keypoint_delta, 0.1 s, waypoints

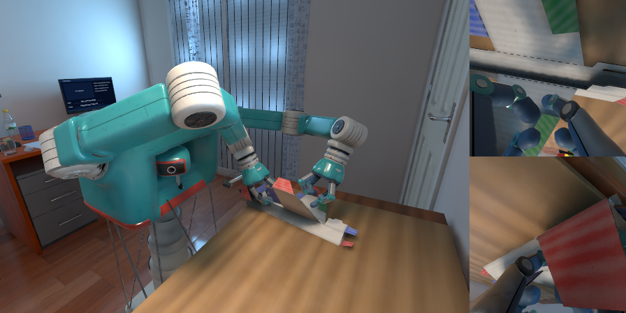R 90 383 638, 42 89 -19, 64 -13 76, 6, tips 0 0 123, 19 0 91, 0 19 91, -20 0 91. L 207 356 582, -43 88 -21, 89 45 5, 7, tips 0 0 123, 19 0 91, 0 -20 91, -19 0 91. Base. Camera 1220, -1 34 94, 100 3 0

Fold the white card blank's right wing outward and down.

R498506498505498501499499494i503500504m500500500r501500500 L487505485498498499506502499t500500500i500500500m500499501r500500500 B500500500
